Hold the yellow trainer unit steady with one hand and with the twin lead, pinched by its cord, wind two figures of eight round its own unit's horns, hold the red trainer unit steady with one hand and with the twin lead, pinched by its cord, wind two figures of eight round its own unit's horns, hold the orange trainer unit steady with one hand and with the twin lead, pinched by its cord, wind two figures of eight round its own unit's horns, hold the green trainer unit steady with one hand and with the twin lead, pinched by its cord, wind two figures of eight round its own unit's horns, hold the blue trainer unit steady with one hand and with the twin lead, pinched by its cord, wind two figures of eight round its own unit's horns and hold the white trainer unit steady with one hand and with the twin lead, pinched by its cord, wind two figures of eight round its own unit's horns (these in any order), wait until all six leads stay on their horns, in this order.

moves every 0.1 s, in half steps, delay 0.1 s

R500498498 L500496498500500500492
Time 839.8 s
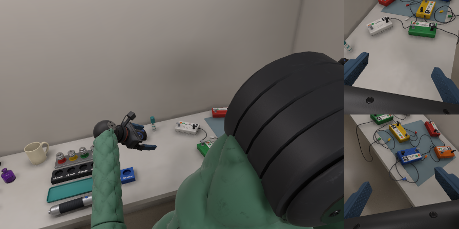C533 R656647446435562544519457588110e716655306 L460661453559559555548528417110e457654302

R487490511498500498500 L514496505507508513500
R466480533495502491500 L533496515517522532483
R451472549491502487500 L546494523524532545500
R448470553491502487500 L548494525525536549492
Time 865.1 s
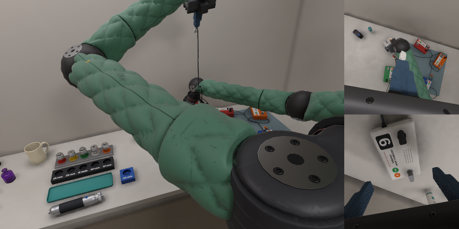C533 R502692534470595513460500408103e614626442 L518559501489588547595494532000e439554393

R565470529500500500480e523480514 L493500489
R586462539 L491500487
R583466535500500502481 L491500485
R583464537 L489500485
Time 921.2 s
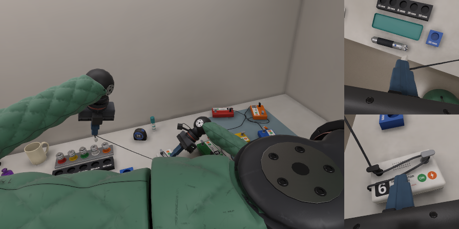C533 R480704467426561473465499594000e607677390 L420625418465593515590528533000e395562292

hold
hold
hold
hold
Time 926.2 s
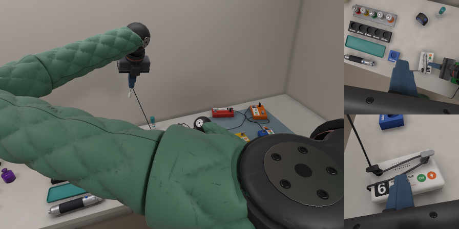C533 R480704468426561472465499594000e607677390 L451603465472593525592519534000e404551339

L555496596506500497500e543502595
L557508594506500497500
L559518590506502499500
L561526589506502499500
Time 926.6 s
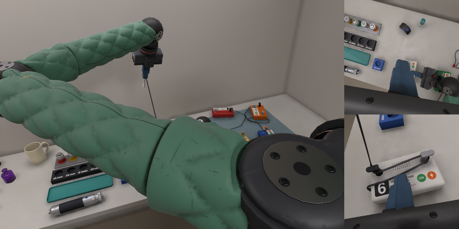C533 R480704468426561472465499594000e607677389 L461603483474592528593516534000e412551358

L560528587506502497500
L559532588506502497500e558520584
L555534588508502497500
L547544587
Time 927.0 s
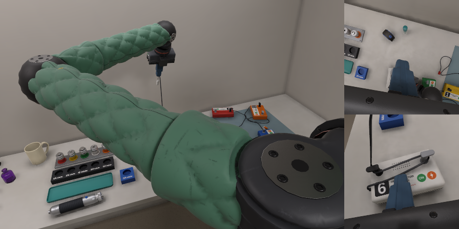C533 R480704468426561472465499594000e607678389 L475611504477592532594512533000e423554375

L536556584506500499500
L528562583506500499500
L524568581508500499500
L521572574508500499500e561550556
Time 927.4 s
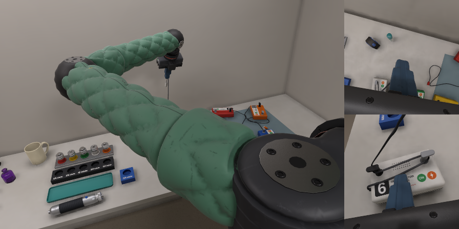C533 R480704467426561472465499594000e607678389 L482624522478591535594509534000e435561389

L521580567506502499500e563552555
L518584556506502499500e559558548
L515594546506500499500e554564538
L507604527e547568531
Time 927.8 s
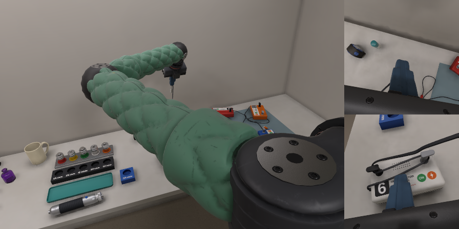C533 R480704467426561472465499594000e607678389 L486638535480590539594507533000e446570399

L503604510504500498500e536568522
L500604502e531568513
L500602500e535564514
L502586502504500500500
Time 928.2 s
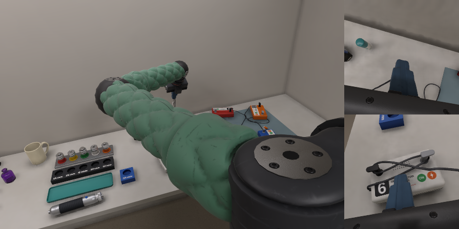C533 R480704467426561472465499594000e607678389 L487661539481589541594505534000e452582402

L504564502
L502536498
L502510498
hold
